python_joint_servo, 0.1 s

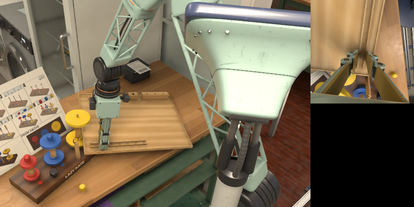R joints -10 24 128 13 25 113, 602 132 76, 5 11 -99, -90 43 0, 25. Torso joints 22. Base. Camera -236 603 1012, 59 -52 -62, -64 -77 4
arm.servo_j([-0.171, 0.414, 2.240, 0.236, 0.429, 1.978])
arm.gripper.move(0.025)
torso.move(0.022)
base.move(0.000, 0.000, 0.000)

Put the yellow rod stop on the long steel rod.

arm.servo_j([-0.162, 0.406, 2.245, 0.244, 0.430, 1.958])
arm.gripper.move(0.016)
